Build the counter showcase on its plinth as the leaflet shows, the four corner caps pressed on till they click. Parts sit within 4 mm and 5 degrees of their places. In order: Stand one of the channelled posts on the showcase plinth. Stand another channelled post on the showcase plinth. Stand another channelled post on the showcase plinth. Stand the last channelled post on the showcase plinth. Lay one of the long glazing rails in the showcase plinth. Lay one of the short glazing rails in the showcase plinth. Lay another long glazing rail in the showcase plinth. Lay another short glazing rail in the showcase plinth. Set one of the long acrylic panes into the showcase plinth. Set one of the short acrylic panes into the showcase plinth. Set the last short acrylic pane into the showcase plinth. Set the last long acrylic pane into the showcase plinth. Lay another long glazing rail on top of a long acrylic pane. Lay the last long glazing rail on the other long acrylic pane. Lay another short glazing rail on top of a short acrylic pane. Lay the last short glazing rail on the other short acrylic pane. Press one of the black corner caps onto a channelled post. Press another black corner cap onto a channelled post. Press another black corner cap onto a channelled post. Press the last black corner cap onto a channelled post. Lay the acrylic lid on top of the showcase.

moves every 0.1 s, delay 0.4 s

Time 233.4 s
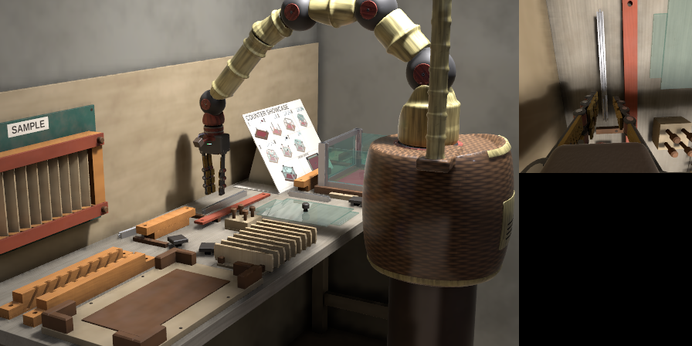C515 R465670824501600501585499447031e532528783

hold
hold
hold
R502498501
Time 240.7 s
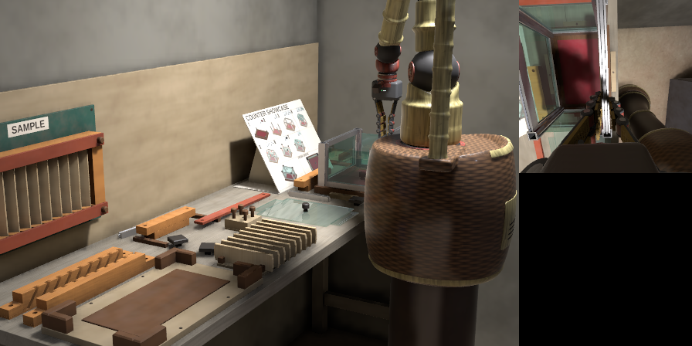C515 R608633863502600502585500448013e611484792

hold
R500498498
hold
hold
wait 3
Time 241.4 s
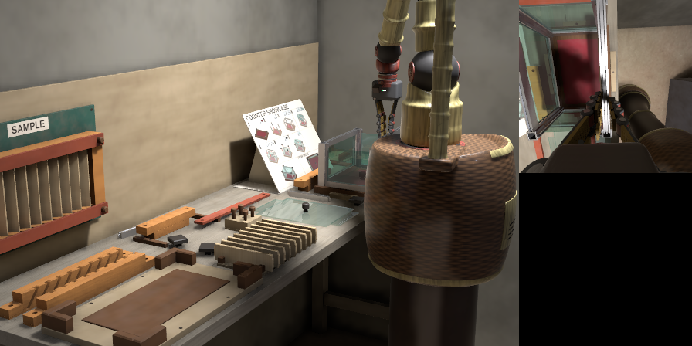C515 R608633863502600502585500448013e611484792

R500500498
R500502498
R500505498
R501505498
R500504497
R499501496
R499501497500500501500
R500502498499500502500
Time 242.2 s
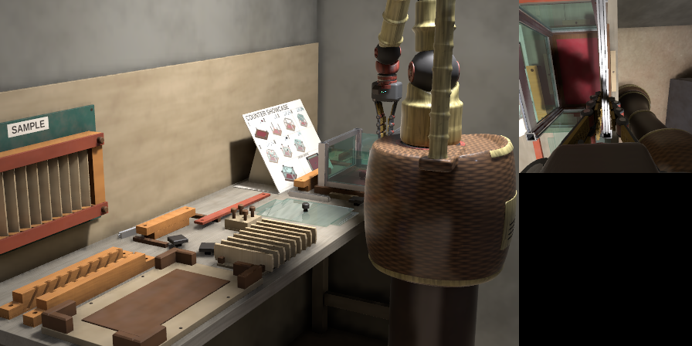C515 R608635863502600502585499448013e611485793

R501504499498500502500
R502504500498500501500
R501505501
R501506500
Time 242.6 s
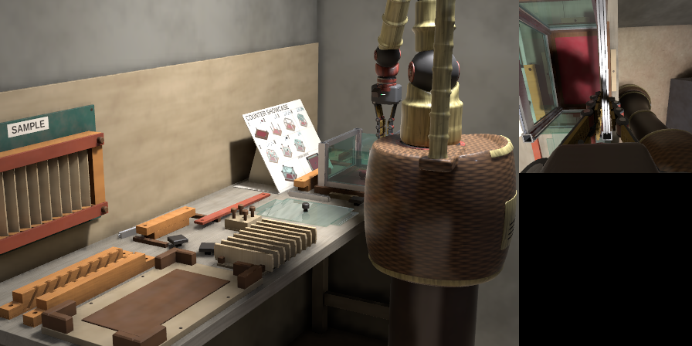C515 R608636862501600502585500448013e611486794

hold
Re501506500
R501499498
hold
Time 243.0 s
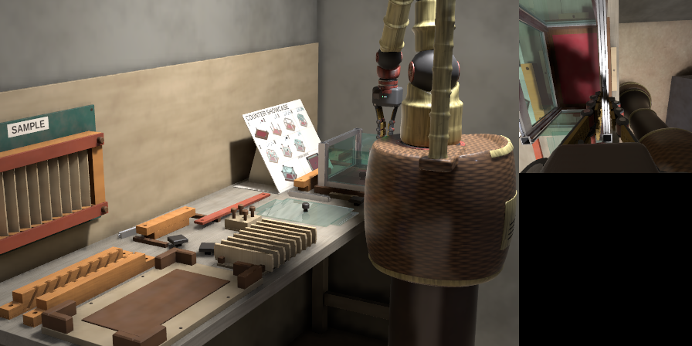C515 R608639863500600499585500448013e611488797

R500499499500500500515
hold
R500498499
hold
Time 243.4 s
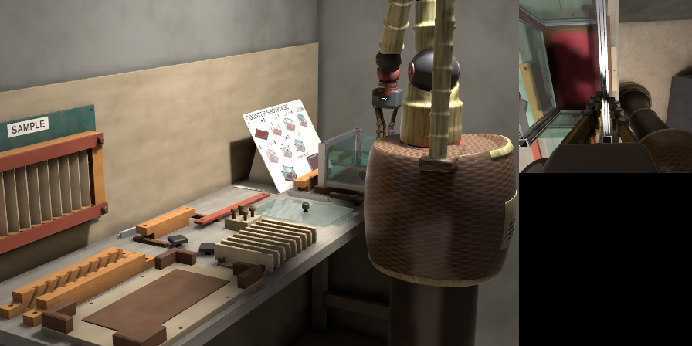C515 R608640862500600500585500448013e611488796

hold
hold
hold
hold
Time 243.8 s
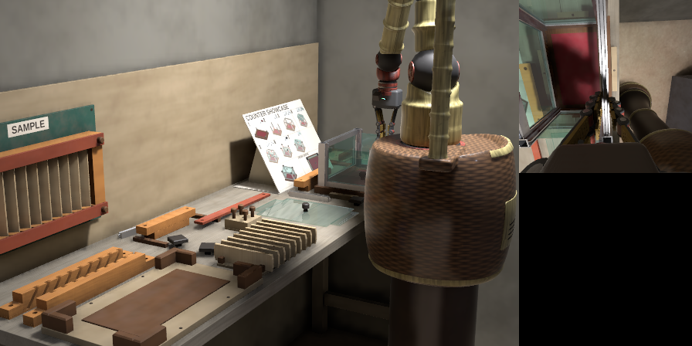C515 R608640863500600499585500448020e611488796

R501492498
R500486498
R498478497
R495475495
R489477493
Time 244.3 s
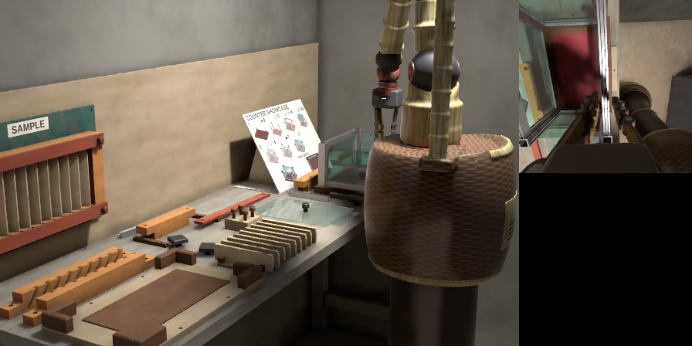C515 R608640863500600499585500448028e611488796

R481485488
R470494484500501501500
R461500480
R455503477500501501500
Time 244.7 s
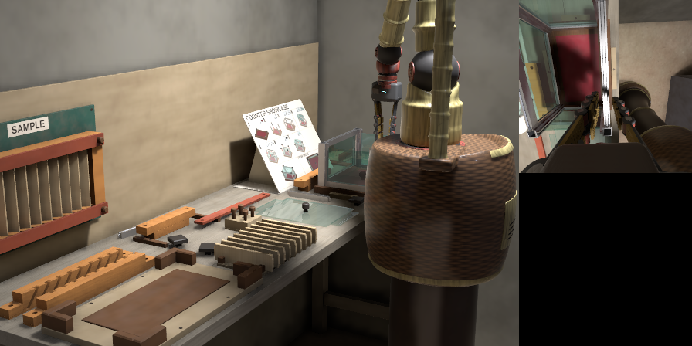C515 R607631862500600500585500448028e611483790

R452504474500501501500
R450505474501501501500
R450505474501502502497
R450505474
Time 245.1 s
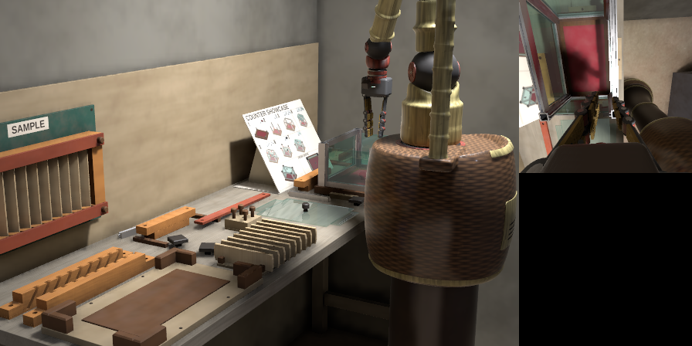C515 R593630855499600500585500447028e604481786

R450505475500502502500
R449505475
R449505475501502502500
R449505475
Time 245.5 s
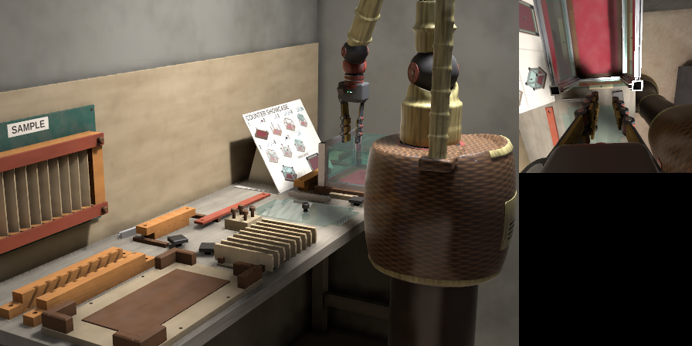C515 R570632844499600501584502445028e595481782

R450505474500501502500
R449505475500502502500
R449505475501502502500
R449505475501502502500
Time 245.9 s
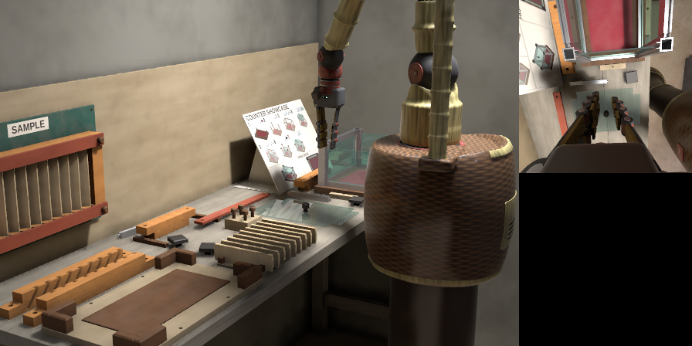C515 R549635834498600502582503443025e585482779

R448504475
R449505475500501502500
R449505475500502503497
R449505475
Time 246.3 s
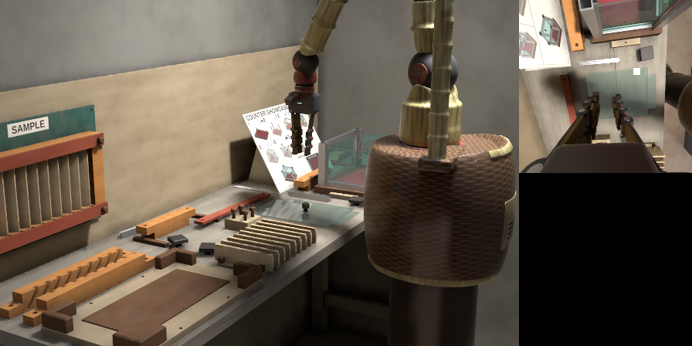C515 R530638826498600503581504442025e574485775

R449505476500502502500
R449505476
R449505475501501502500
R450505475501501502500
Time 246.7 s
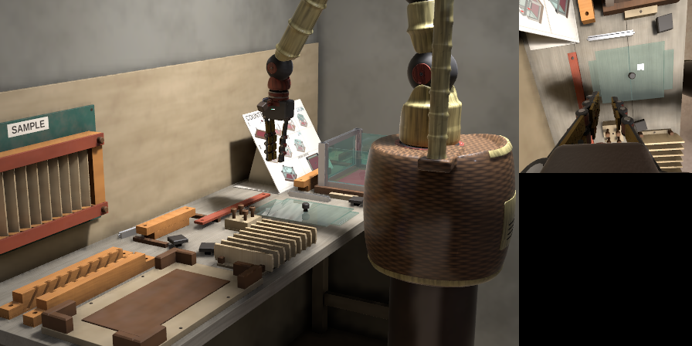C515 R509640816496600504579506439025e563489772

R450505475500501502500
R450505476500501502500
R450506476500501502500
R451507476
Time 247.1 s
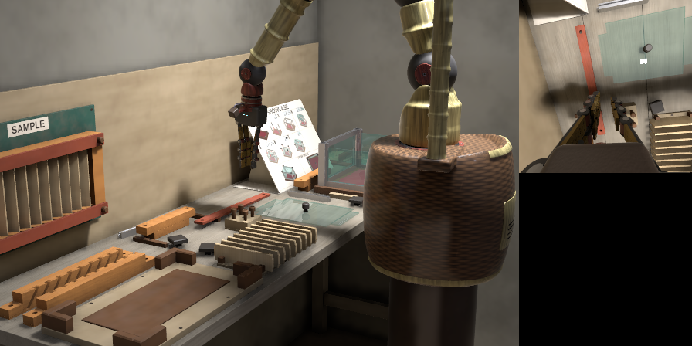C515 R488643806495600505578507438022e551495767

R451507475500501501500
R451507475
R451508475
R452509475
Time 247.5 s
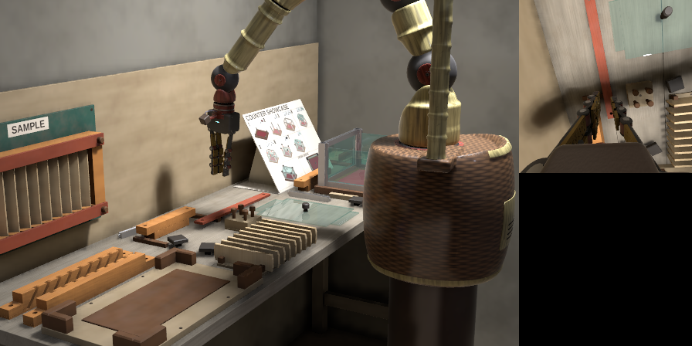C515 R466646796494600506577508437022e539503763

R453510475
R453512475
R454514476
R457519476
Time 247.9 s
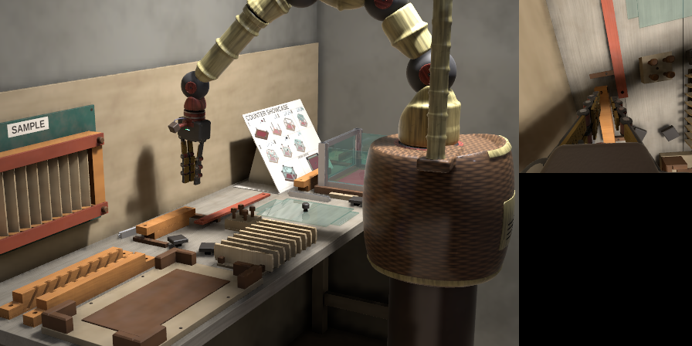C515 R443651784495600506577508436022e527515757

R461523478
R469526482
R477526487
R488521493
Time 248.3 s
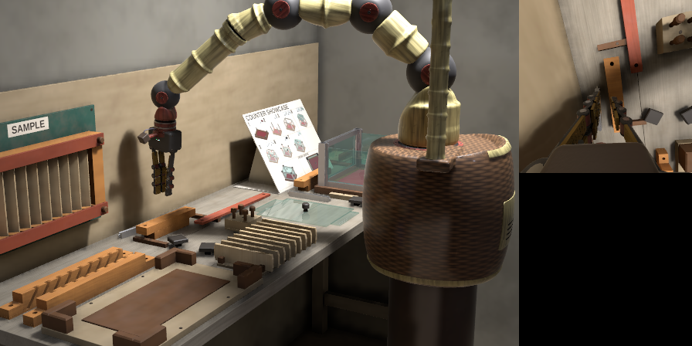C515 R423658773495600506577508436022e516531752

R496514498
R500505501
R502500501
hold
